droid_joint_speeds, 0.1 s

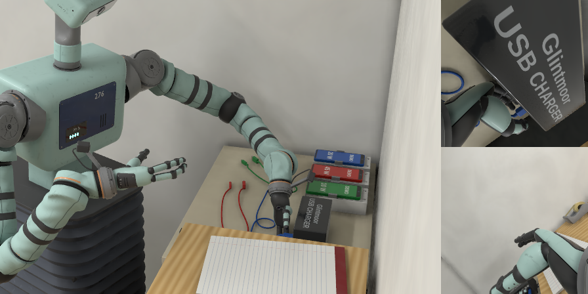R joints 20 20 4 134 -127 61 -126, 430 -95 331, -1 99 10, 100 0 5, 81, tips 13 -10 103, 18 89 104, 3 90 105. L joints 37 57 -42 90 -95 44 -52, 567 203 47, 57 -82 -5, 7 -1 100, 31, tips 12 -17 105, 18 -62 105, 3 -60 105. Torso joints 238. Base. Camera 1261 -1042 955, -53 73 -43, 81 59 2

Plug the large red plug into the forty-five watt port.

[0.00, 0.00, 0.00, 0.00, 0.00, 0.00, 0.00, 0.00, 0.000, 0.000, 0.000, 0.000, 0.000, 0.000, 0.000, 0.000, 0.000, 0.01, 0.18, -0.03, 0.14, -0.07, 0.07, 0.13, 0.59, 0.000, 0.000, 0.000, 0.000, 0.000, 0.000, 0.000, 0.000, 0.000, 0.000, 0.000, 0.000, 0.00]
